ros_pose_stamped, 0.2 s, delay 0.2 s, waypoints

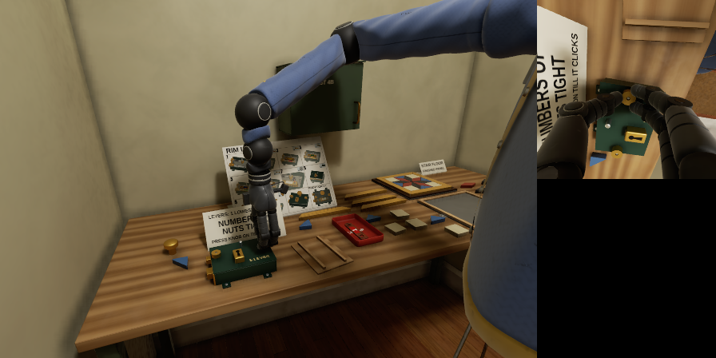R 640 -34 63, 0 0 -100, -91 40 -1, 11, tips 0 -17 176, 15 16 177, -15 15 177. Base. Camera 160 427 484, 66 -68 -34, -73 -68 -5
pose: {position: {x: 0.6404, y: -0.0339, z: 0.0633}, orientation: {x: -0.546, y: 0.838, z: -0.003, w: 0.001}}
gripper: {position: 0.0105}
thumb: {thumb_x: 0.0000, thumb_y: -0.0174, thumb_z: 0.1759}
index: {index_x: 0.0152, index_y: 0.0158, index_z: 0.1772}
middle: {middle_x: -0.0152, middle_y: 0.0155, middle_z: 0.1773}
base: {forward: 0.0000, left: 0.0000, turn_left: 0.000}

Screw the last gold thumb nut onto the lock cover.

pose: {position: {x: 0.6380, y: -0.0355, z: 0.0633}, orientation: {x: -0.184, y: 0.983, z: -0.003, w: 0.001}}
gripper: {position: 0.0005}
thumb: {thumb_x: 0.0000, thumb_y: 0.0073, thumb_z: 0.1636}
index: {index_x: 0.0152, index_y: -0.0026, index_z: 0.1691}
middle: {middle_x: -0.0152, middle_y: -0.0021, middle_z: 0.1700}
base: {forward: -0.0001, left: -0.0002, turn_left: 0.000}
